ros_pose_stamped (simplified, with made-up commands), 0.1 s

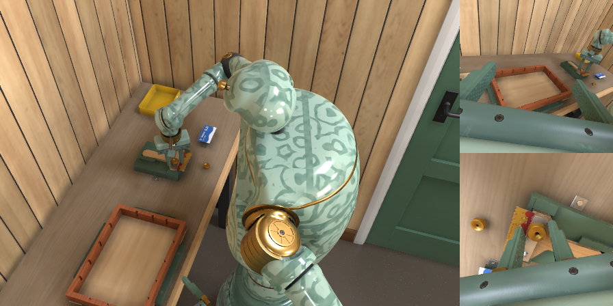R 350 -289 919, -1 0 -100, 93 36 -1, 34. L 272 298 1129, 67 -72 -15, -73 -68 3, 110. Base. Camera 102 727 2138, 4 -66 -75, -100 -6 1
right_pose: {position: {x: 0.3504, y: -0.2892, z: 0.9189}, orientation: {x: -0.564, y: -0.825, z: 0.003, w: 0.001}}
right_gripper: {position: 0.0338}
left_pose: {position: {x: 0.2719, y: 0.2979, z: 1.1286}, orientation: {x: 0.699, y: -0.291, z: 0.595, w: 0.270}}
left_gripper: {position: 0.1100}
base: {forward: 0.0000, left: 0.0000, turn_left: 0.000}

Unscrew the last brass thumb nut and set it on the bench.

right_pose: {position: {x: 0.3502, y: -0.2889, z: 0.9188}, orientation: {x: -0.579, y: -0.815, z: 0.004, w: 0.000}}
left_pose: {position: {x: 0.2719, y: 0.2977, z: 1.1289}, orientation: {x: 0.699, y: -0.291, z: 0.595, w: 0.270}}
base: {forward: 0.0001, left: 0.0001, turn_left: 0.000}
